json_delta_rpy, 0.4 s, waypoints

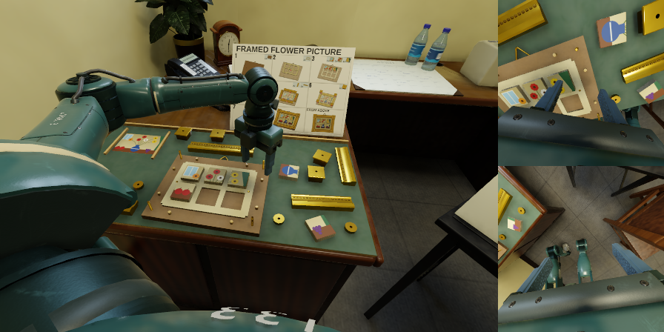R 373 -185 1047, 0 0 -100, 0 -100 0, 110. L 474 313 853, -2 0 -100, -7 -100 0, 66. Base. Head 37 43. Camera 95 50 1274, 58 44 -68, 61 -80 0

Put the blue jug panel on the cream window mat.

{"left": {"position": {"x": 67.1, "y": -29.8, "z": -0.8}, "rotation": {"roll": 0.1, "pitch": -0.2, "yaw": -36.2}}, "base": {"forward": 0.1, "left": 0.1, "turn_left": 0.0}, "head": {"pan": -0.1, "tilt": 0.0}}
